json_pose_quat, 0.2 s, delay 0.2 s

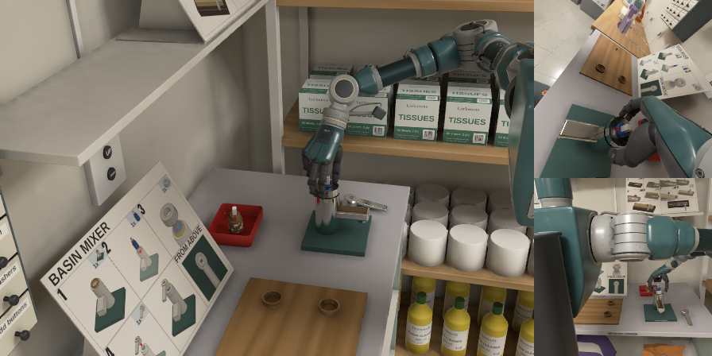R 471 -283 1016, 0 -1 -100, 29 96 -1, 60, tips 15 9 125, 24 84 126, 6 84 125, -10 40 66, -22 39 59. Base. Camera 211 978 1753, 27 -83 -48, -96 -28 -5
{"arm": {"position": [0.471, -0.283, 1.016], "rotation": [0.003, 0.146, 0.989, -0.007], "gripper": 0.060, "thumb": [0.015, 0.009, 0.125], "index": [0.024, 0.084, 0.126], "middle": [0.006, 0.084, 0.125], "ring": [-0.010, 0.040, 0.066], "little": [-0.022, 0.039, 0.059]}, "base": [0.000, 0.000, 0.000]}

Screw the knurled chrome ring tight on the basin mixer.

{"arm": {"position": [0.472, -0.282, 1.015], "rotation": [-0.002, -0.316, 0.949, -0.004], "thumb": [0.014, 0.008, 0.125], "index": [0.023, 0.085, 0.126]}}
